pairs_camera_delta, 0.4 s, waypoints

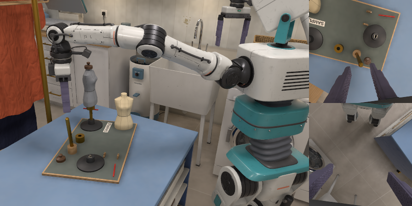R 367 -291 1290, -6 90 43, -94 9 -32, 128. L -318 10 964, -5 90 43, 30 42 -86, 44. Base. Camera 662, 6 -90 -42

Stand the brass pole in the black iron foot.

R: position x=+0 y=+0 z=+0 | L: position x=-6 y=+75 z=+39 rotation rx=+7.2 ry=+0.8 rz=+0.1 | base forward=+0 left=+0 turn_left=+0.0
